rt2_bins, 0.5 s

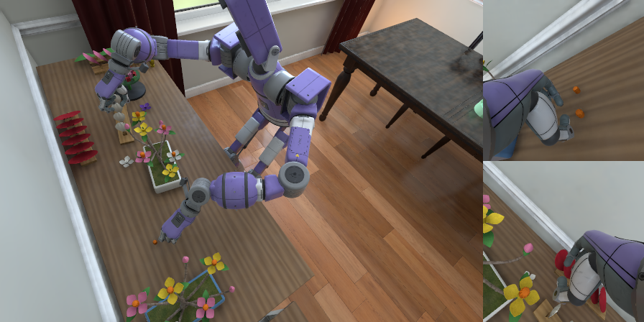R 588 -243 257, 1 0 -100, 100 6 1, 12, tips 17 28 107, 18 66 108, 6 44 74, -10 40 66. L 685 184 40, 8 1 -100, -99 -6 -8, 9, tips 18 -30 106, 18 -64 107, 7 -44 74, -10 -40 66. Base. Camera 769 477 923, -45 -34 -83, -71 69 11

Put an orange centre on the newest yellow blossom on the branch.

0 128 128 128 128 128 128 224 128 128 128 128 128 128 128 128 128 128 128 128 131 120 115 128 128 128 230 128 128 128 128 128 128 128 128 128 128 128 128 128 128 128
